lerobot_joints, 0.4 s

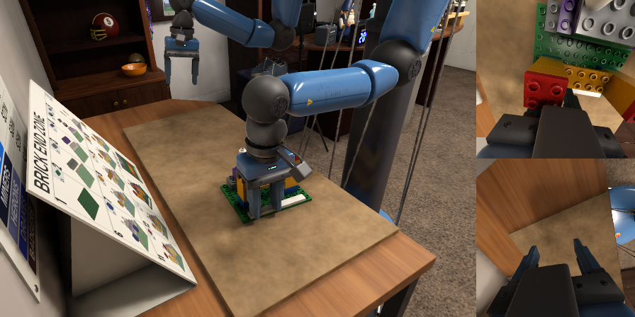R joints 13 4 115 0 -110 91, 458 -303 143, 15 -3 -99, -96 24 -15, 70. L joints 2 12 85 0 -98 -98, 509 226 38, -1 0 -100, -99 11 1, 36. Torso joints 740. Base. Camera 776 606 446, -41 -74 -54, -86 51 -4
{"right_j1.pos": 13.0, "right_j2.pos": 3.5, "right_j3.pos": 115.1, "right_j4.pos": 0.2, "right_j5.pos": -110.0, "right_j6.pos": 90.9, "right_grip.pos": 75, "left_j1.pos": 1.5, "left_j2.pos": 12.0, "left_j3.pos": 85.2, "left_j4.pos": 0.0, "left_j5.pos": -97.7, "left_j6.pos": -97.8, "left_grip.pos": 38, "t1.pos": 740.0, "forward.pos": 0.0, "left.pos": 0.0, "turn_left.pos": 0.0}

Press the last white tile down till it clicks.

{"right_j1.pos": 13.0, "right_j2.pos": 3.6, "right_j3.pos": 115.1, "right_j4.pos": 0.1, "right_j5.pos": -110.0, "right_j6.pos": 90.9, "right_grip.pos": 75, "left_j1.pos": 6.2, "left_j2.pos": 12.4, "left_j3.pos": 91.8, "left_j4.pos": 0.0, "left_j5.pos": -104.2, "left_j6.pos": -89.9, "left_grip.pos": 75, "t1.pos": 740.2, "forward.pos": 0.4, "left.pos": 0.0, "turn_left.pos": 0.0}
